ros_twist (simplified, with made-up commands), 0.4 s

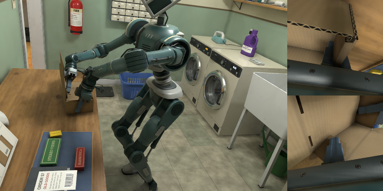R 524 -51 846, 23 75 -62, -20 66 72, 0. L 505 126 828, 35 -2 -94, 5 100 0, 9. Base. Camera 704 1147 1463, -43 -78 -45, -90 42 14

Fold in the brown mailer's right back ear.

right_twist: {linear: {x: -0.054, y: -0.023, z: 0.101}, angular: {x: 0.01, y: 0.07, z: 0.00}}
right_gripper: {position: 0.000}
left_twist: {linear: {x: 0.000, y: 0.000, z: 0.000}, angular: {x: 0.00, y: 0.00, z: 0.00}}
left_gripper: {position: 0.005}
cmd_vel: {linear: {x: 0.000, y: 0.000}, angular: {z: 0.000}}
